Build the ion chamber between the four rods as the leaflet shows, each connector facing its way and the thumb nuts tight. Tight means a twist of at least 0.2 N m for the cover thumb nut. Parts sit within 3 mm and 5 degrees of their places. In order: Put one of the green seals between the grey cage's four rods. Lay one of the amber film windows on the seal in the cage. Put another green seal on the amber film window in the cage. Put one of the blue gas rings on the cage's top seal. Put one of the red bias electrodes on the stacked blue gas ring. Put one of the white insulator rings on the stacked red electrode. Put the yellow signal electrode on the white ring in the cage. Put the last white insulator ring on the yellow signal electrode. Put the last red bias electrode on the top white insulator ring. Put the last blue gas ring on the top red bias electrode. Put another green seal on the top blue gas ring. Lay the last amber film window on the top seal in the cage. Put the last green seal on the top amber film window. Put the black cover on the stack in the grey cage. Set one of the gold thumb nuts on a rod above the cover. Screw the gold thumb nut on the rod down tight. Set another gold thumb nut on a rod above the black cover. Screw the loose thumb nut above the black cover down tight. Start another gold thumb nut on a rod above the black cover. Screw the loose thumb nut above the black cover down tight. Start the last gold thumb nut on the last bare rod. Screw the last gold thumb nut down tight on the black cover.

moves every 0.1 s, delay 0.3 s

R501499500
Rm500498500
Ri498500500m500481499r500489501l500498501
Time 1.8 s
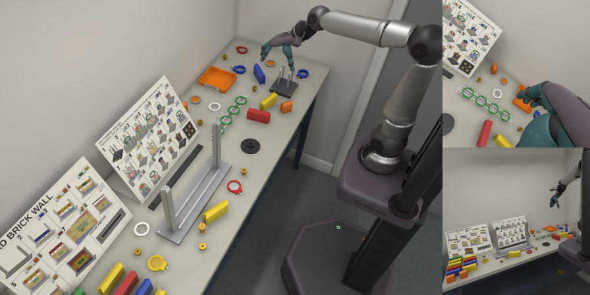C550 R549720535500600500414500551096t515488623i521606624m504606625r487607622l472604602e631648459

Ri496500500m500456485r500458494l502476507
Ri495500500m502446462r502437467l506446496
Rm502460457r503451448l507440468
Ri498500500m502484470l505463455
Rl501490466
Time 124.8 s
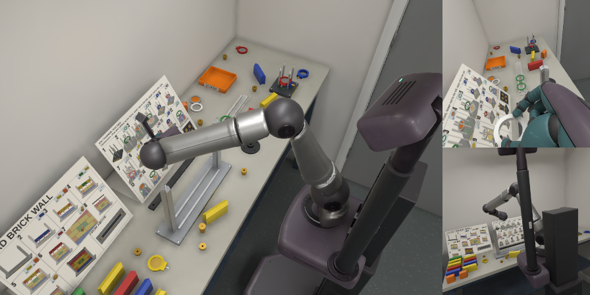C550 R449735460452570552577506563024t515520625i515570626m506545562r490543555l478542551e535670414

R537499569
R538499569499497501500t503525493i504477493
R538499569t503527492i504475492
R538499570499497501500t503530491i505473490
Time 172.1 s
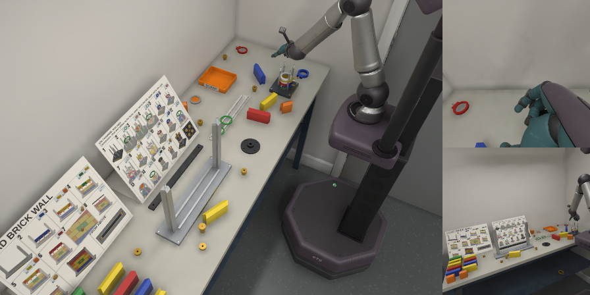C550 R564776631447572544565501576032t515514624i515580625m507543574r490540566l479540559e609668550

R461514560500507500500
R462515560500507501500
R462517560500508501500
R463521559501508501500
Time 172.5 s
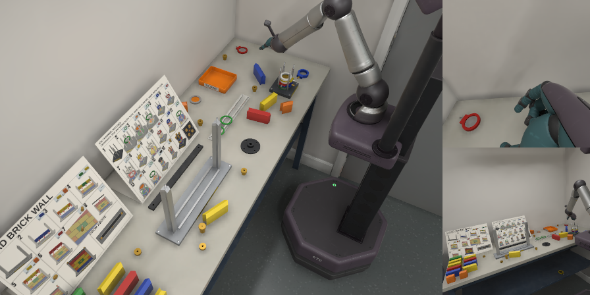C550 R552780651450571549570500571032t515514624i515580625m507543574r490540566l479540559e598679561

R463525556501507500500
R467530551501507500500
R472533543501506500500
R481533531501505501500
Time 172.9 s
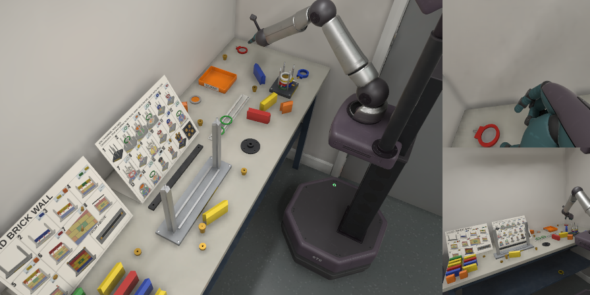C550 R540785670454571553576501565032t515514624i515580625m507543574r490540566l479540559e590694573

R489530520501504501500
R495521509
R498512504
hold
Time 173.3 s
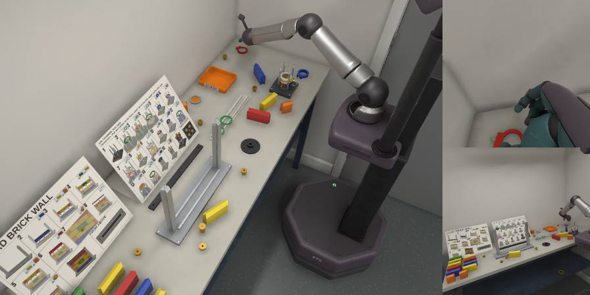C550 R530795685458571556580500560032t515514624i515580625m507543574r490540566l479540559e585715584

hold
hold
hold
hold
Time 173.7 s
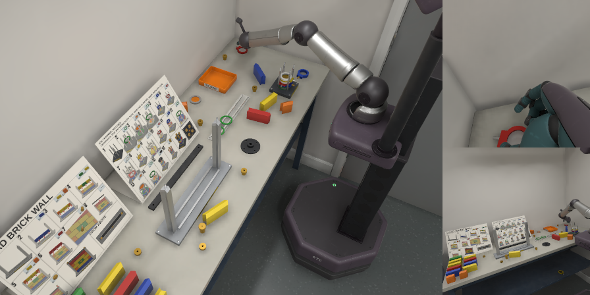C550 R529800688458571557581500558032t515514624i515580625m507543574r490540566l479540559e583723586

hold
hold
R501498498
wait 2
R500499499
hold
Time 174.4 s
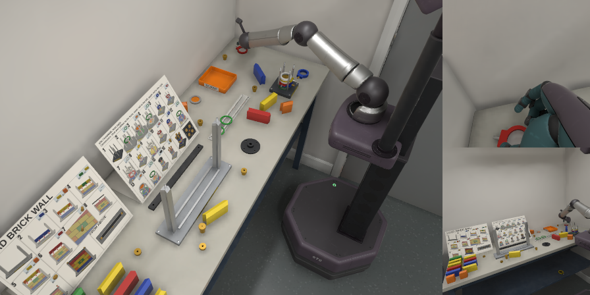C550 R529801688458570557581500558032t515514624i515580625m507543574r490540566l479540559e583723586

hold
hold
R502508499
R502516499
R502524498
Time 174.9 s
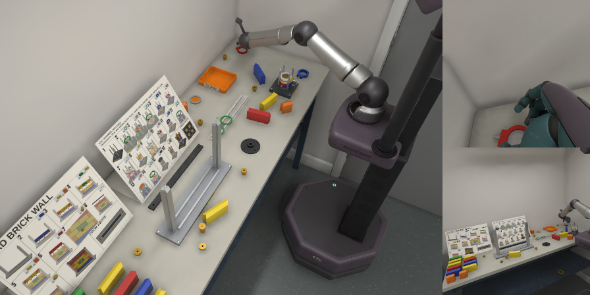C550 R529800687458570557581500558032t515514624i515580625m507543574r490540566l479540559e583723585

R501526498500500500500
R501525498
R501521499
R502514499
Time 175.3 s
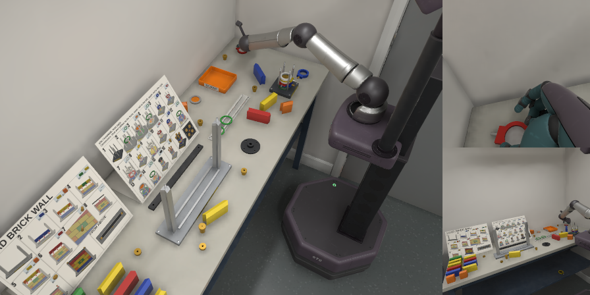C550 R529805687459571557581500558032t515514624i515580625m507543574r490540566l479540559e583725586

hold
hold
Rt500505500i500495500
hold
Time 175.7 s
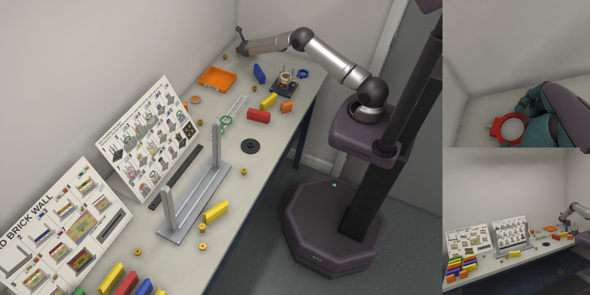C550 R529812687459571557581500558032t515514624i515580625m507543574r490540566l479540559e582730586

Rt500501500i500499500
Rt500507499i501493499m500500499r500500499
Ri501492499m500500498r500501498l500500499
Rt500508499m500500497l500500498
Rt500507499i500493499r500501498
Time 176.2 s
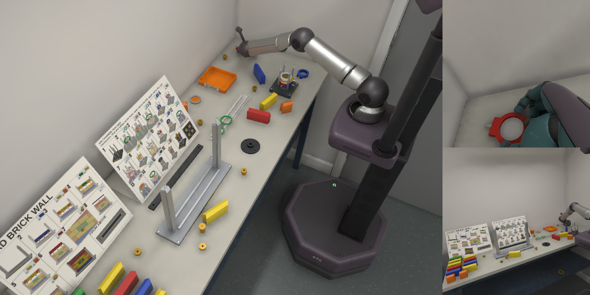C550 R529812687459571557581500558029t515516624i515578625m507543574r490540566l479540559e582730586

Rt499508499i500492499m500500498r500500498l500500498
Rt499509499i500491499m500501498r500500498
Rt500510499i501490499m500501498r500500498
Rt500511498i501489498m500500498r500501498l500500499
R500499499t500512498i501488498
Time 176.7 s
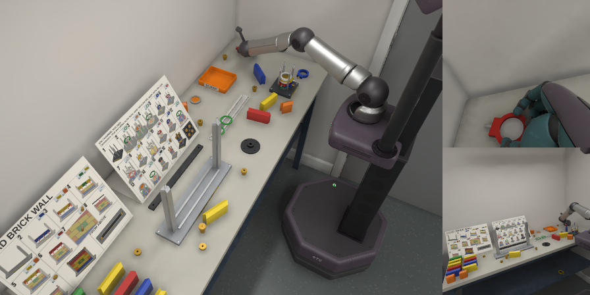C550 R529812687459571558581500558023t516521624i516573625m507543570r490541563l478540556e582730586

R500489500t500513497i501487497m500500498l500501499
R501476499500501500500t500514497i501485497r500500499
R504458494499507501500t500516496i501484496r500500498l501500499e501474494
R508447485499514502500t501515497i501485497m500500498r500501498l501500498e500466488
R515446471498520502500t501512498i501488498m500500497r500501497l500501498
R522450460498523503500t501515497i502485497l500501498
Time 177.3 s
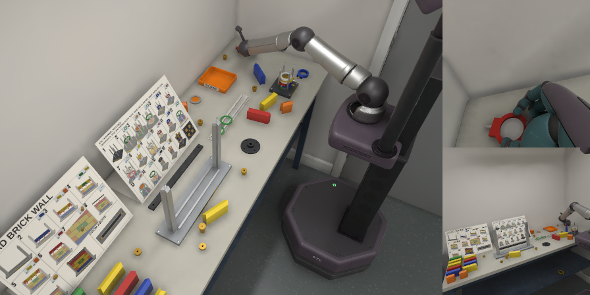C550 R529810687459571557581500558023t516521624i516573625m507544568r490541561l478541555e582729586

R527455450498525503500t501518495i502482495m500501498r499501498l500501498
R530458445499525503500t501521494i502479494m500501498
R532461443499526503500t502523494i503478494
R533463442499526503500i503477493
